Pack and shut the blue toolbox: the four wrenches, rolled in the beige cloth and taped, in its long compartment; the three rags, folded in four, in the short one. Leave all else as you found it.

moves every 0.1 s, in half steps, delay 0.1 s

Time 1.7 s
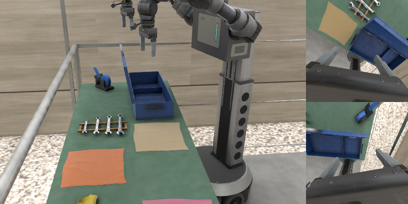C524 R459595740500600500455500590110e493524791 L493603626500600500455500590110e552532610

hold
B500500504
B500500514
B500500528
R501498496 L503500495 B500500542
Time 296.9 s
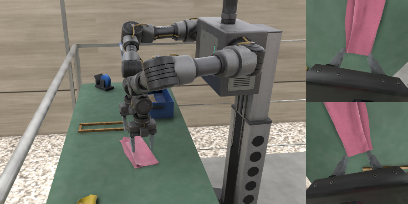C524 R475680572500600500404500472058e473580624 L488680527500600501596500528067e505578477

R503518503500496500487 L503520503498496501485
R503528503501494502500 L505528505498494501500
R505532503499494502494 L506530507498494501478
R507534502499494502500 L506534507501494502500
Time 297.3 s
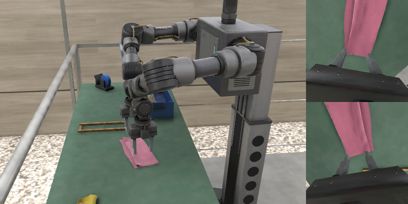C524 R475684572500600500405500469045e473582624 L488684527499600500595501530053e504581479

R505534505499494502500 L505534505501494502500
R503530503 L505530503e496516509
R501526502 L502526501498498501500e496516509
R502524499 L500522500e499516504
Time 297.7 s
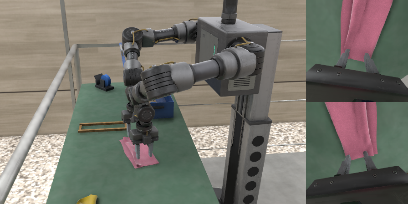C524 R476691573498600499406498466039e474587624 L490691528499600499594501534045e504587480

R502524499 L500522500e501518502
R500518500 L500520500e501516502
R500516500 L500516500e499512504
R500510500500500500497 L500510500500500500497
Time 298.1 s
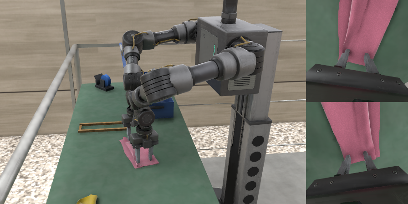C524 R476696573498600499406498466039e474591623 L489696528498600499594502534045e503590482

R500510500500500500490 L500512500500500500496
L500512500502500499509
R500510500500500500515 L499512498500500500506
R502510501500500500513 L502512499
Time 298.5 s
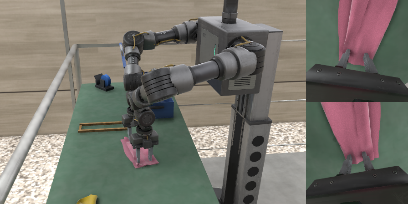C524 R476696573498600499406498466029e474591623 L490696528498600499594502534041e504590481

R502510501499500498519 L504512499500500500505
R505510503 L506512500
R507510504500500500515 L508512500500500500507
R509510504 L509512502
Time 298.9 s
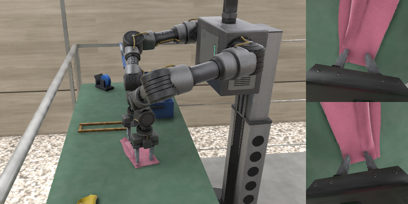C524 R477696573498600499406498466047e474591623 L490696529498600499594502534051e504590481

R511510503499500498510 L509512502499500498507
R512510505 L511512501
R512510505500500500510 L511512501500500500508
R512510505 L511512501
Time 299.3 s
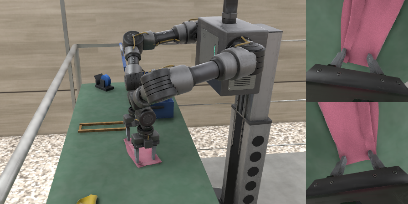C524 R479696574499600499406498466065e474591624 L491696529499600499594502534063e504591481

R512510505500500500509 L510512499500500500507
R512510505 L510512499
R510510506500500500507 L508512500498500501505
R508510506 L508512500
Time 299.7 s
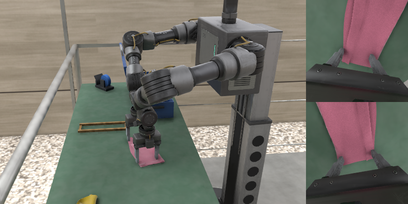C524 R481696574499600500406499466083e474591624 L493696530499600500594501534076e504591481

R507510504500500500504 L508512500498500501503
R507510502 L506512500
R505510503499500502500
L504510499
